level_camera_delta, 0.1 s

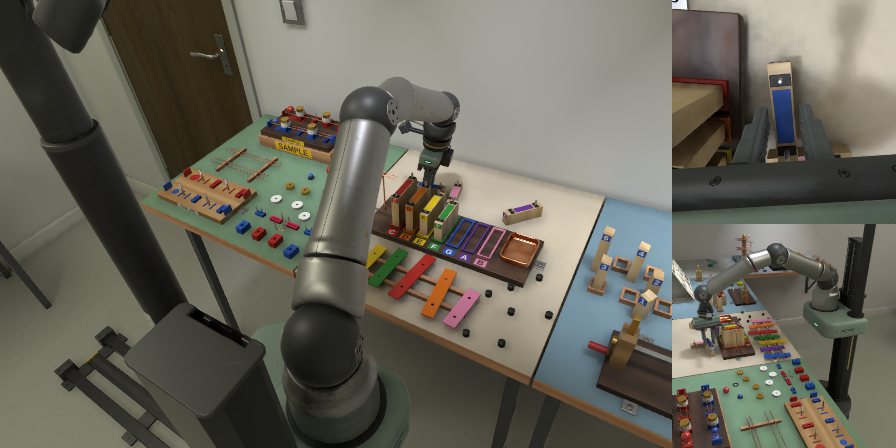R 157 756 1010, -13 99 6, 44 0 90, 27. Base. Camera 810, -8 65 76, 99 12 0

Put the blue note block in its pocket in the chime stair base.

R500504500500500500484 B500500500
